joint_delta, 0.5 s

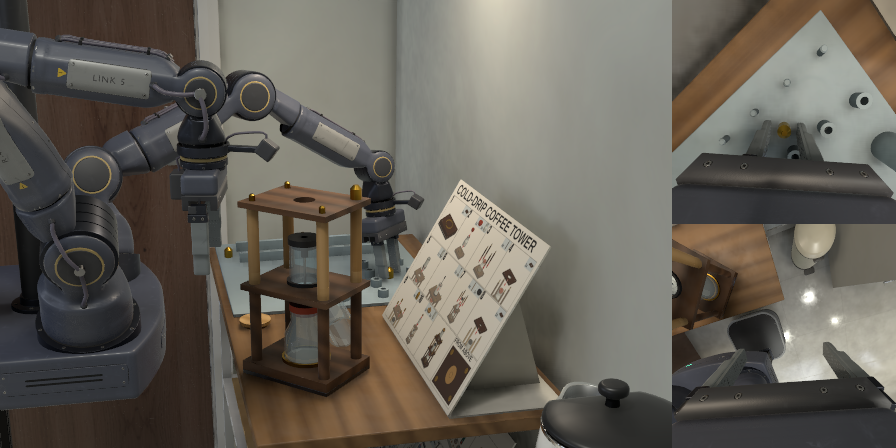R joints -1 -22 -10 120 -24 80 7, 241 -335 293, 0 0 -100, -20 -98 0, 110. L joints 5 64 -17 55 6 53 -62, 653 287 25, 12 -13 -98, -72 -69 0, 36. Torso joints 506. Base. Camera 172 -1631 712, 18 94 -28, 98 -19 -1

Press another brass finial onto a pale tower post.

L500500500500500500500473
